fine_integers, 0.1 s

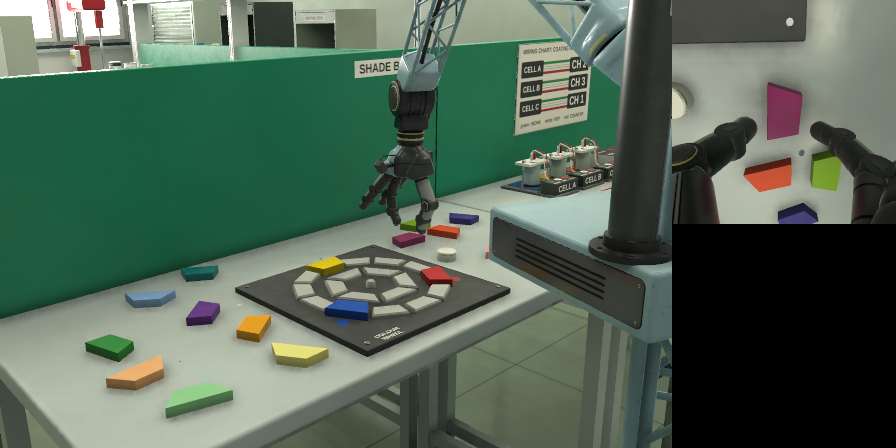R 740 65 44, 2 1 -100, 97 26 2, 56, tips 0 -41 176, 30 125 157, 0 39 178, -30 125 157. Base. Camera -628 779 496, 89 -35 -29, -37 -93 -3
74006,6460,4361,19046,24880,345,5639,0,-4097,17604,3034,12494,15665,0,3872,17834,-3034,12492,15667,0,0,0

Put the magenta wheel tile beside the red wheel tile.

73953,6508,4333,19035,24858,341,5642,0,-4162,17580,3034,12561,15665,0,3889,17843,-3034,12559,15667,1,0,1
